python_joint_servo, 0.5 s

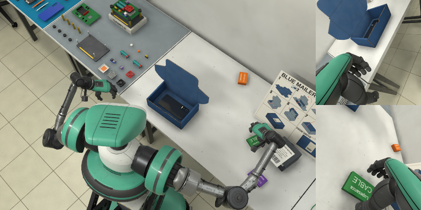R joints 21 67 -7 79 97 -71 -68, 494 -478 43, 8 -7 -99, 59 81 -1, 78, tips 15 1 125, 21 93 126, 4 93 125, -13 94 121, -28 94 107. L joints -10 37 37 139 79 -98 -30, 325 297 126, 0 0 -100, -65 76 0, 50, tips 15 -14 125, 21 -79 126, 4 -79 125, -13 -80 121, -28 -82 109. Torso joints 229. Base. Camera -309 -478 1699, 40 28 -87, 47 -88 -7
right.servo_j([0.365, 1.166, -0.117, 1.378, 1.696, -1.232, -1.187])
right.gripper.move(0.078)
right.move_thumb(0.015, 0.001, 0.125)
right.move_index(0.021, 0.093, 0.126)
right.move_middle(0.004, 0.093, 0.125)
right.move_ring(-0.013, 0.094, 0.121)
right.move_little(-0.028, 0.094, 0.107)
left.servo_j([-0.176, 0.644, 0.637, 2.426, 1.375, -1.712, -0.517])
left.gripper.move(0.050)
left.move_thumb(0.015, -0.014, 0.125)
left.move_index(0.021, -0.079, 0.126)
left.move_middle(0.004, -0.079, 0.125)
left.move_ring(-0.013, -0.080, 0.121)
left.move_little(-0.028, -0.082, 0.109)
torso.move(0.229)
base.move(0.000, 0.000, 0.000)

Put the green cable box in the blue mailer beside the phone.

right.servo_j([0.359, 1.119, -0.138, 1.336, 1.672, -1.199, -1.234])
right.move_thumb(0.015, 0.000, 0.125)
right.move_index(0.022, 0.093, 0.126)
right.move_middle(0.004, 0.093, 0.126)
right.move_little(-0.027, 0.094, 0.107)
left.servo_j([-0.175, 0.645, 0.635, 2.426, 1.374, -1.712, -0.515])
left.gripper.move(0.049)
left.move_index(0.021, -0.078, 0.125)
left.move_middle(0.004, -0.079, 0.124)
left.move_little(-0.028, -0.083, 0.109)
